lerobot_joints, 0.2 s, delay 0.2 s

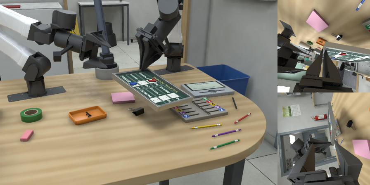R joints 53 -55 168 -11 100 -92, 287 -115 171, 71 67 -21, -9 -20 -98, 63. L joints 39 5 105 38 58 -24, 307 6 125, 2 -69 -72, 95 23 -20, 6. Camera 1079 -422 401, -82 43 -38, 47 88 0
{"right_j1.pos": 53.5, "right_j2.pos": -54.7, "right_j3.pos": 167.5, "right_j4.pos": -10.7, "right_j5.pos": 99.7, "right_j6.pos": -92.5, "right_grip.pos": 84, "left_j1.pos": 38.7, "left_j2.pos": 4.7, "left_j3.pos": 105.4, "left_j4.pos": 38.4, "left_j5.pos": 58.1, "left_j6.pos": -23.9, "left_grip.pos": 8}

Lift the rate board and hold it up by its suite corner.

{"right_j1.pos": 53.5, "right_j2.pos": -53.9, "right_j3.pos": 167.5, "right_j4.pos": -11.0, "right_j5.pos": 99.4, "right_j6.pos": -93.0, "right_grip.pos": 84, "left_j1.pos": 37.2, "left_j2.pos": -0.6, "left_j3.pos": 109.1, "left_j4.pos": 40.2, "left_j5.pos": 55.7, "left_j6.pos": -24.1, "left_grip.pos": 0}
